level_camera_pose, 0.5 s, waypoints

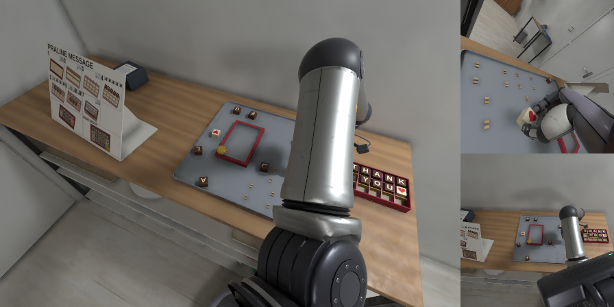R 223 544 397, -8 100 -2, -97 -8 -23, 14, tips 13 20 104, 13 57 105, 5 37 56, -8 35 50. Base. Head -46 52. Camera 1425, 0 78 62, 100 0 0
R556636349492600498403492477014t500500500i500500500m500500500r500500500 B500500500 E500500

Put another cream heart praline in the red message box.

R570636348489599506412487546000t501505499i501495499
